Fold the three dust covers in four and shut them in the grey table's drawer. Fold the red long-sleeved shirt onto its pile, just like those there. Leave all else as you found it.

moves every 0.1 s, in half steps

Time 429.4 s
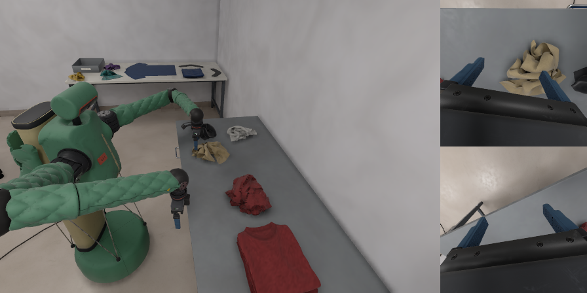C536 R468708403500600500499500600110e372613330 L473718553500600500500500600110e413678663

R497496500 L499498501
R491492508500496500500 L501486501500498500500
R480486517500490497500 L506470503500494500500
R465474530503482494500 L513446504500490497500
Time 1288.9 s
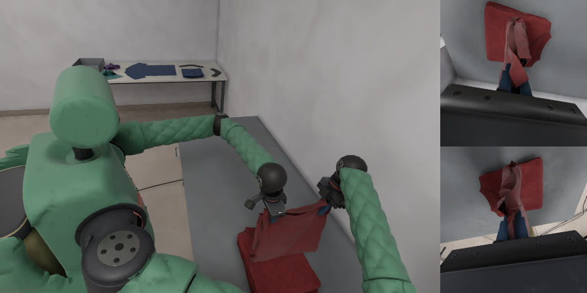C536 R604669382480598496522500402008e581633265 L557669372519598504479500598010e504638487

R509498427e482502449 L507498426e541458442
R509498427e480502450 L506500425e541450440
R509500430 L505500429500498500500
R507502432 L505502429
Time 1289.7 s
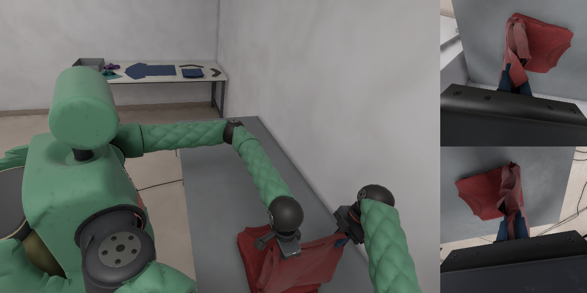C536 R608673352480598496522500402008e570633241 L561673342519598504478500598010e518631462

R504516447e481498467 L501516445
R502512462e486502477 L501512460
R499504480e495502493 L498504482
L497498495
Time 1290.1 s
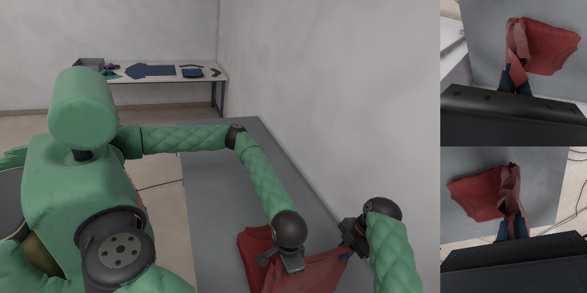C536 R609676345480598496522500402008e566632234 L561676334519598504478500598010e521633454

hold
hold
hold
hold
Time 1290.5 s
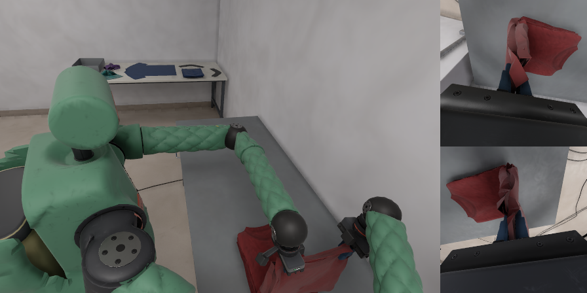C536 R609676345480598496522500402008e566632234 L561676335519598504478500598010e521633454

hold
hold
hold
hold
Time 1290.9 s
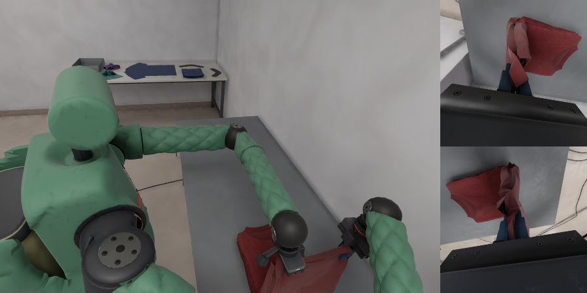C536 R609676345480598496522500402008e566632234 L561676335519598504478500598010e521633454

hold
hold
hold
hold
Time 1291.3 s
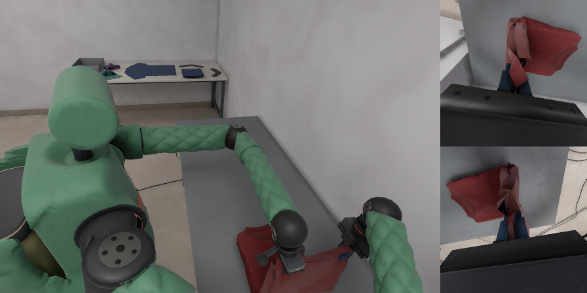C536 R609676345480598496522500402008e566632234 L561676335519598504478500598010e521633454

hold
hold
hold
hold
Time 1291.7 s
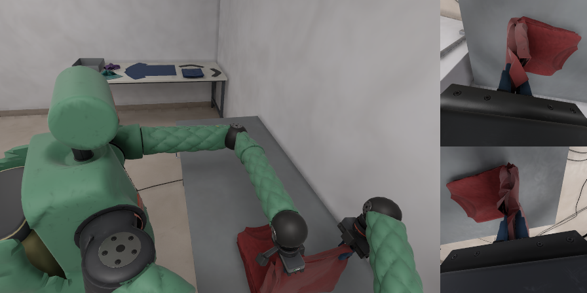C536 R609676345480598496522500402008e566632234 L561676335519598504478500598010e521633454

hold
hold
hold
hold
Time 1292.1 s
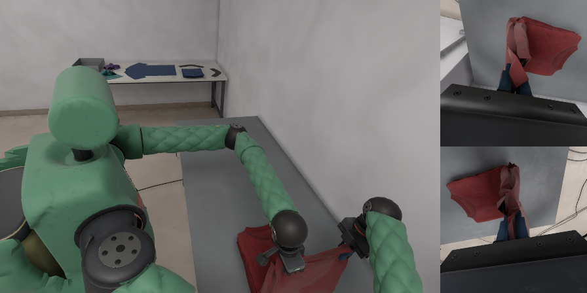C536 R609676345480598496522500402008e566632234 L561676335519598504478500598010e521633454

hold
hold
hold
hold
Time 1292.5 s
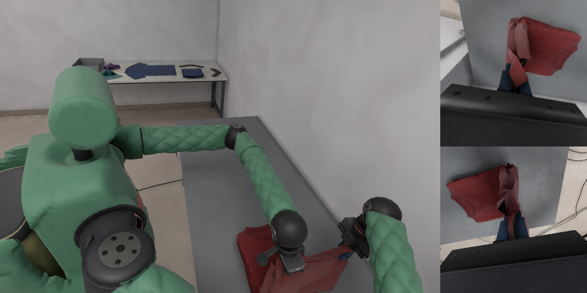C536 R609676345480598496522500402008e566632234 L561676335519598504478500598010e521633454

hold
hold
hold
hold
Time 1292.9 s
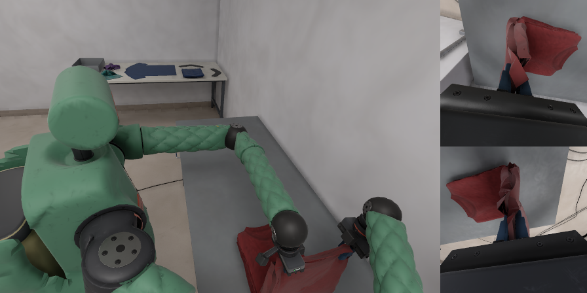C536 R609676345480598496522500402008e566632234 L561676335519598504478500598010e521633454

hold
hold
hold
L496498502
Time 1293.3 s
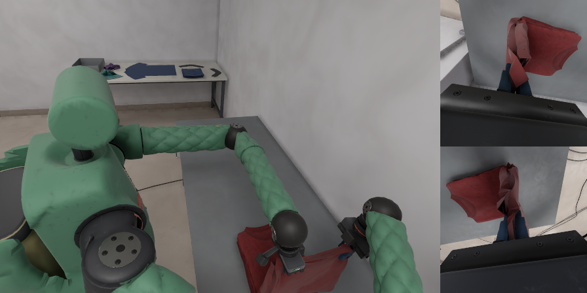C536 R609676345480598496522500402008e566632234 L561676335519598504478500598010e521633454

R497506506499498499500 L496508504499500499500
R496518510497498497500 L495518512497500497500
R493526523493500499500 L493526523494500497500
R491526537490500496500 L489526536490500499500
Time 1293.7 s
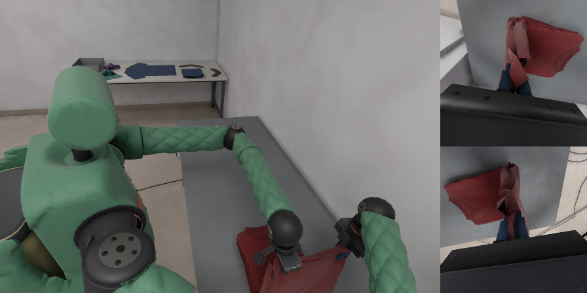C536 R609681348481598493522497402008e567634236 L561680337520598501478503598010e519636457

R487522550487500496500 L487522547487498496500e473534557
R485516553486500495500 L485518553486498498500e467536567
R483512555486500495500 L483514552484500497500e463538569
R484512550487498496500 L484514550486500498500e462536563
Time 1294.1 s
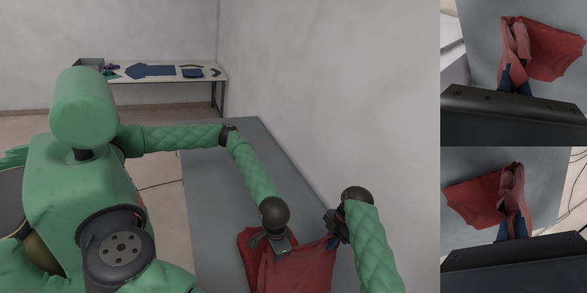C536 R607685358484597484521488403008e573636247 L559684347522597493478512597010e512642471

R486516549486498498500 L484516548486500498500
R486518549484500497500e529498569 L486520549486500498500
R487524547486500495500e530480572 L486522549486500495500
R487524547486500495500e528474573 L487524547486500495500
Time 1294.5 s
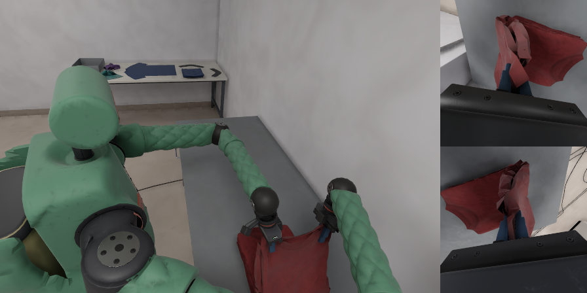C536 R604690369486595473521476405008e579634260 L556690358525595482479523595010e504650484

R486528546484500497500e527476578 L486528546484500497500
R487528545486500498500e524474575 L485530543484500497500
R487530545487500496500e521476575 L487532545484498497500
R487528542486500495500e518490575 L487532542484500497500
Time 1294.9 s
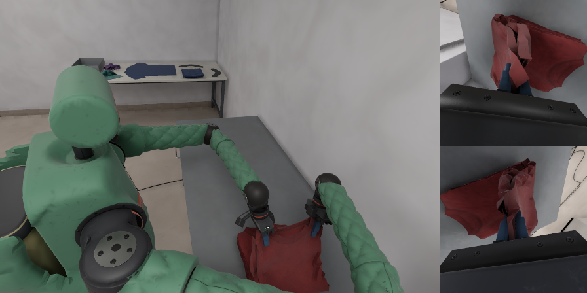C536 R602697378488592463521466408008e583628273 L554696367527592472479534592010e492658496

R485530543486500495500e517492583 L488532543484500497500
R487532542486498495500e516486587 L487534542487500496500
R491522537489498498500e513480579 L489522536489500498500
R490518526491500498500e509488565 L490518526491500498500
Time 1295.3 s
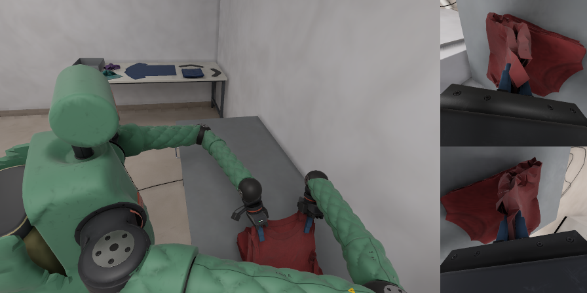C536 R600703386490589455520458412008e586624287 L553703375528589464480542589010e481666505

Re505494539 L494508513
R497498503499500499500
hold
hold
